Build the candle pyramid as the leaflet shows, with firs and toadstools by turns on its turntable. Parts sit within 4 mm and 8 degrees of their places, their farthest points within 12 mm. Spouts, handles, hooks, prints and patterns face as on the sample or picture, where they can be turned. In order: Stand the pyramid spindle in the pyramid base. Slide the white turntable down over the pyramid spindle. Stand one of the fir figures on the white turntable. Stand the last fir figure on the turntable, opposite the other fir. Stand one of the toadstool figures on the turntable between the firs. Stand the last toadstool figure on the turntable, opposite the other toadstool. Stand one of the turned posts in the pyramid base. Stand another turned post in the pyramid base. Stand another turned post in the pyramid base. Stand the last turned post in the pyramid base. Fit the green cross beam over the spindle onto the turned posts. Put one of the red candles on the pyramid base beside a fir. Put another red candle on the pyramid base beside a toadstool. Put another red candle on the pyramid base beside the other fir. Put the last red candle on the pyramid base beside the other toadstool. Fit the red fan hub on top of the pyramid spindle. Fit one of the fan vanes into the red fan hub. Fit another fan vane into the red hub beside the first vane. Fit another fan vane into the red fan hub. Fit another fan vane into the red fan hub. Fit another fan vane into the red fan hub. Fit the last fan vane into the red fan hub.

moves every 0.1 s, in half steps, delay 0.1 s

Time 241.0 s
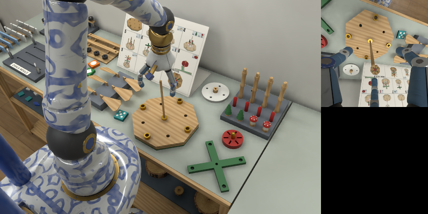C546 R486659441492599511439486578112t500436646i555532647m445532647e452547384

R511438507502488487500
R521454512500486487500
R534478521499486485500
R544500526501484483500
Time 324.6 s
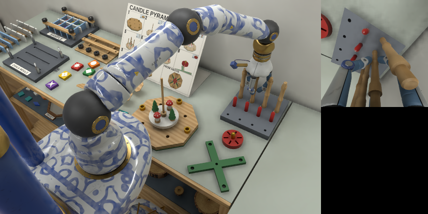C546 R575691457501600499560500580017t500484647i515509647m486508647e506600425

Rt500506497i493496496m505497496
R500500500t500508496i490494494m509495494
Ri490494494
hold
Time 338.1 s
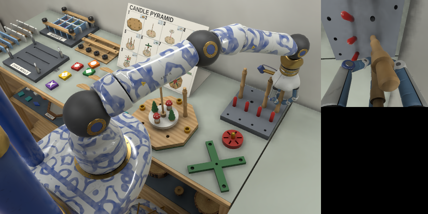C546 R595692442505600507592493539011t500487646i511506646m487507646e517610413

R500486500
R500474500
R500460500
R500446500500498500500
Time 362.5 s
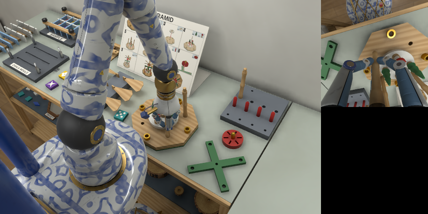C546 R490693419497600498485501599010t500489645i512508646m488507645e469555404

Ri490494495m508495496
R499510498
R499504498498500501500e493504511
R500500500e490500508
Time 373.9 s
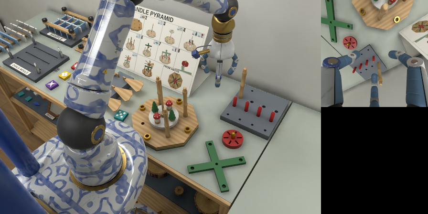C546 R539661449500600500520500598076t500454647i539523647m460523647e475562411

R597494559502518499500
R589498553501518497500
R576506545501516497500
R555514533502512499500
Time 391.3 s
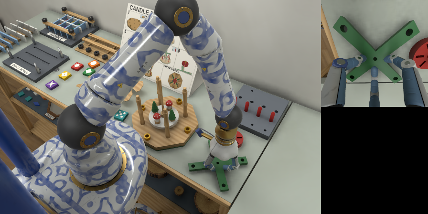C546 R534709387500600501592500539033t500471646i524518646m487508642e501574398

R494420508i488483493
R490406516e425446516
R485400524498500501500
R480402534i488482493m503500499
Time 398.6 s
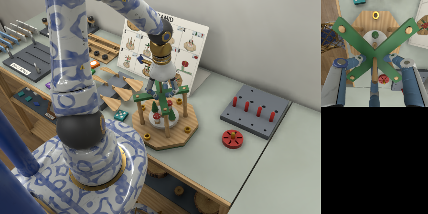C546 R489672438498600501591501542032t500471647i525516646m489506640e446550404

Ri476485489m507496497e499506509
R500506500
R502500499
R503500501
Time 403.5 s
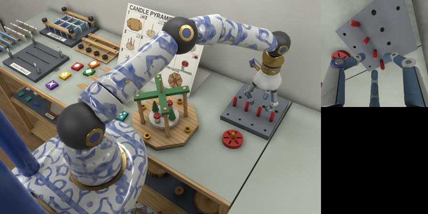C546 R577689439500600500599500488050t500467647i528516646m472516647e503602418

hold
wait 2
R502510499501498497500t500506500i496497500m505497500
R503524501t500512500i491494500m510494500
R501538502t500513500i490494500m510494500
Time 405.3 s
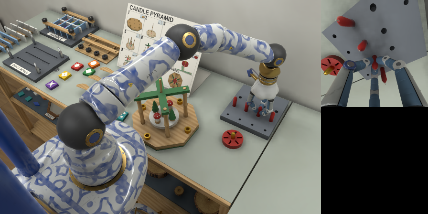C546 R577700439501600500599499489009t500489646i512506646m489507646e504607419

R500488500e495496504
R500476500e493490504
R499464498500504500500
R496456495500508500500
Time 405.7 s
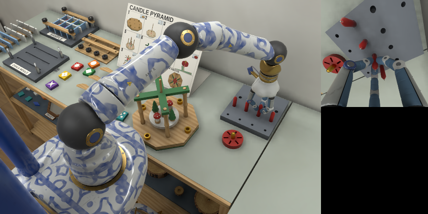C546 R577696439501600500599499489009t500489646i512506646m489507646e503606419

R482456483500514500500
R467462471500522500500
R448472458498528501500t500509496i489495494m512492493
R433482448499532503500t500510495i487494493m513491492
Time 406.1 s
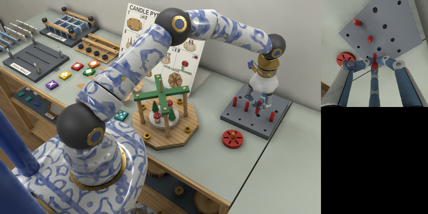C546 R572688434501600501597499475009t500489646i512506646m489507646e499596420

R423490449499536503500t500512494i486493492m515490491e445440512
R419494453498536501500i485492491m516490490
R414496461498536501500
R412496468499536503500
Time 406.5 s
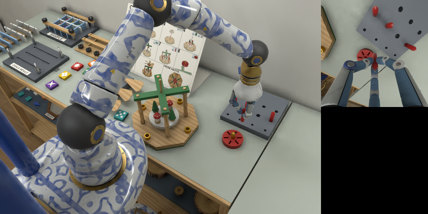C546 R555686424501600501587499451009t500489646i511506646m489506646e487582422

R410496477499536503500
R407496484498536501500
R405496493498536501500
R405496499496536501500e430474510
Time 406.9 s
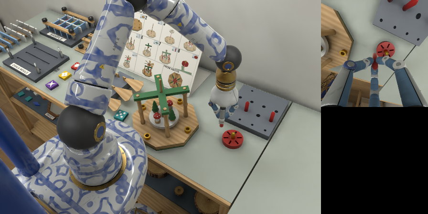C546 R535685420501600501571500429009t500489646i511506646m489506646e474572422

R408496509497534503500e426480511
R411498516499534503500e428482506
R423504517500530500500e441488505
R438512516500526500500
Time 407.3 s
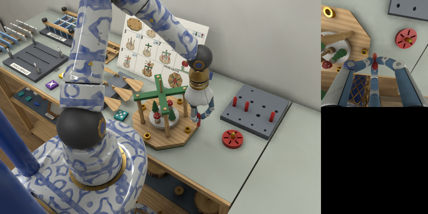C546 R515685422501600500550500413009t500489646i511506646m489506646e459566423

R462518512499518503500
R481520506499512503500
R494514502
hold
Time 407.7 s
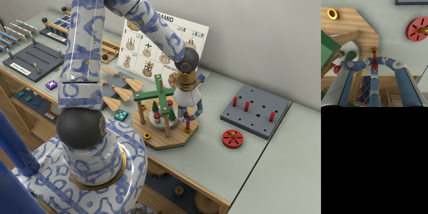C546 R508689424500600500539500408009t500489646i511506646m489506646e453567425

R500500500
hold
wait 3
R501508504
R501516508
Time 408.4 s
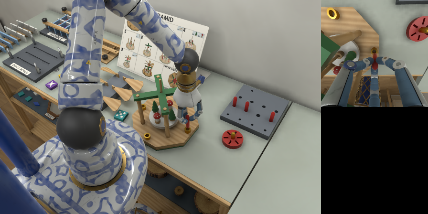C546 R508689424500600500539500408009t500489646i511506646m489506646e453567426

R502518506
R501516502
R500518500501502502500
R500520500
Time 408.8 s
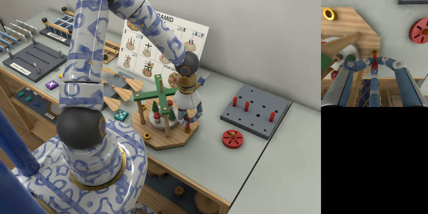C546 R508693425500600500539500408009t500489646i511506646m489506646e454569427

R500522500500500500500
R498522501
R500516500
Ri486493492
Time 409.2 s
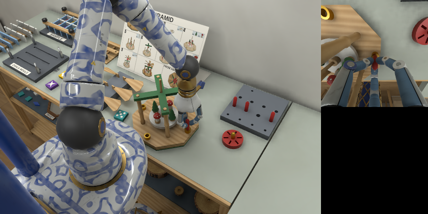C546 R508697425499600500539500408008t500489646i511506645m489506646e457572429

R500504500
R500498500
hold
hold
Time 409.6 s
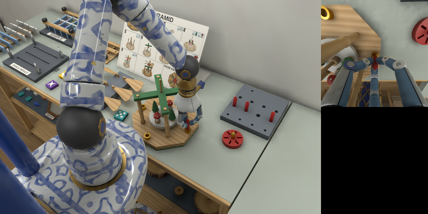C546 R508696425499600500539500408008t500489646i511506645m489506646e457572429

Rt500511494i488494493m514491491
Ri487493493m515491491
Rt500510495i489495494m513492492
Rt500508496i491495496m511493494
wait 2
Rt500504498i495498498m506496497
R500500500t500501500i500500499m501500500
Rt500499500i501500500m499500500
Rt500499500i501501500m499501500
Rt500498500i501501500m498501500
Rt500497500i502501500
Rt500492500i506504500m494503500
hold
Ri504502500
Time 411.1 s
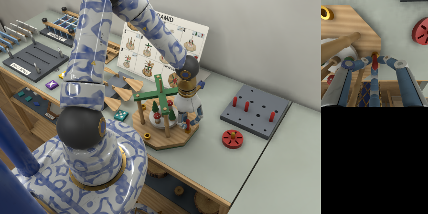C546 R508696425499600500539500408016t500485647i514508646m486508647e457571429

Rt500498500
R500494500t500499500
R500486500
R500474500
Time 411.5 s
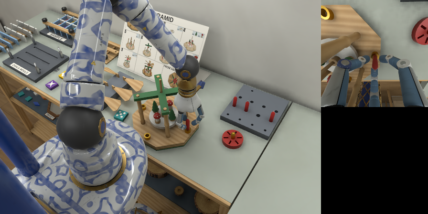C546 R508696425499600500539500408027t500479647i519511646m481511647e456571428

R500462500
R500462500
R500470500
R500482500
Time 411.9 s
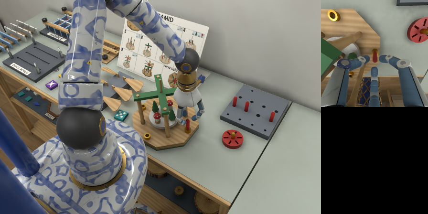C546 R508689425499600500539500408028t500478647i519511646m481511647e453567426

R500492500
hold
hold
R511500496t500497500i502502501m498502500
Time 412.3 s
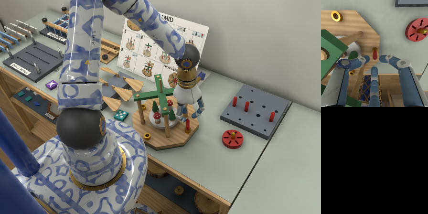C546 R508686425499600500539500408028t500478647i519511646m481511647e452566424

R527500493t500491500i507505501m493504500
R549502490t500489500i509506500m491506500
R568502488e544526513
R585502491
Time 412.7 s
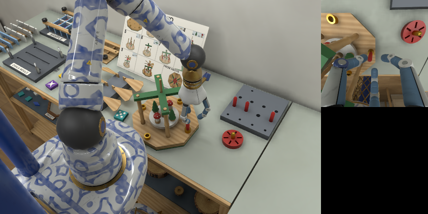C546 R514687424499600500539500408041t500471647i524514647m476514647e456568425

R597504500i502501500m498501500
R600504510
R599504520502498499500
R597504532
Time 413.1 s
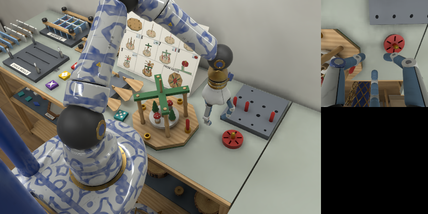C546 R534687424499600499539500408050t500467647i528517646m472517647e470576428

R592504544
R586504556
R580504564
R565502565e539560502
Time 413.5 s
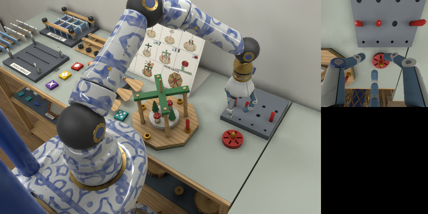C546 R554688432499600499539500408050t500467647i528517646m472517647e483588429

R551502559
R534502546
R522500529
R509500516
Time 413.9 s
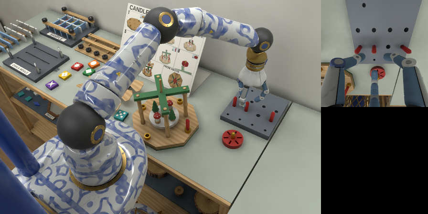C546 R566688444499600499539499408050t500467647i528517646m472517647e491600428

hold
R501498502
hold
hold
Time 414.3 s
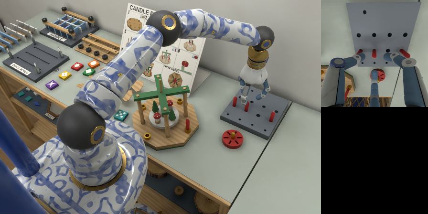C546 R567688446500600500539500408050t500467647i528517646m472517647e492602428

hold
hold
R498512501501498497500t500506500i496497500m505497500
R498526501503498497500t500511500i491494500m510494500
R500540500t500512500i490494500m511494500
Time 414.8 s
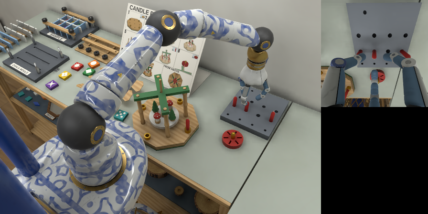C546 R567689446500600500540500408048t500468647i528516646m472516647e492602428

R500546500t500512500i490494500m511493500
R500540500t500512500i489494500m511493500
R500526500t500502499i498499499m503498498
R500514500t500506498i492496497m508495496
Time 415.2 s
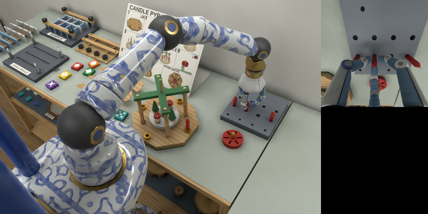C546 R567698447501600501540501408019t500484647i516509647m485509647e493606429

Rt500503500i496498500m503498500
Ri497499501m502499501
Rt500501499i498499499m502499499
Rt500506496i492495494m509495494
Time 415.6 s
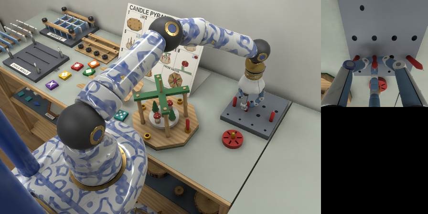C546 R567700447501600501540501408011t500487647i512508647m489506647e493607429

Rt500510493i486491490m514492490
hold
Ri487493492
R500496500
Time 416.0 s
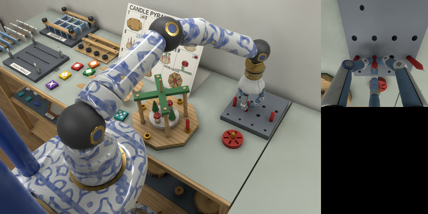C546 R567700447501600501540501408009t500487645i511506645m490505645e493607429

R500486500
R500474500
R498460501499502498500
R497446503500504500500
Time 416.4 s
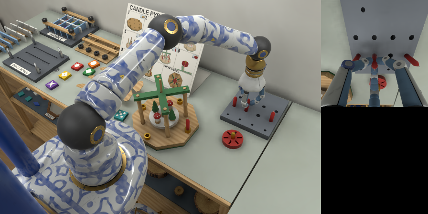C546 R567697447501600501540501408009t500487645i511506645m490505645e493605429

R489432512500506500500
R480424521498508501500e470466510
R461434536498508501500
R445452550500508500500
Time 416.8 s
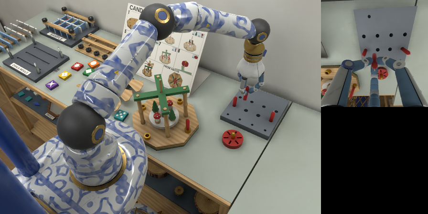C546 R564681450502600501535500406009t500487645i511506645m490505645e488597429

R429472555501508502500
R416490553499510503500
R408508547498510501500
R401520539498510501500e420488526
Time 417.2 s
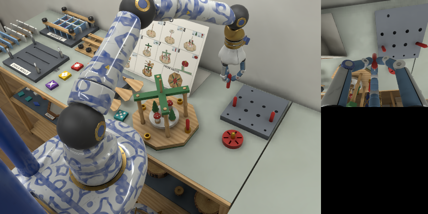C546 R547677461501600501529500404009t500487645i511506645m490505645e476591434

R399526525499510503500e418488520
R397528514500510500500
R398528502500510500500
R398528491498510501500
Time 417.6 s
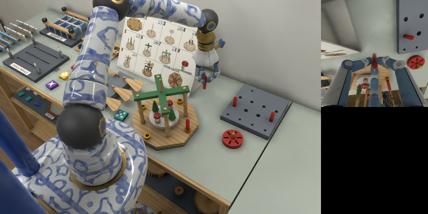C546 R525683467501600501521501402009t500487645i511506645m490505645e458587438

R408526484499510503500
R420522482499508503500
R442514483498506501500
R465508488
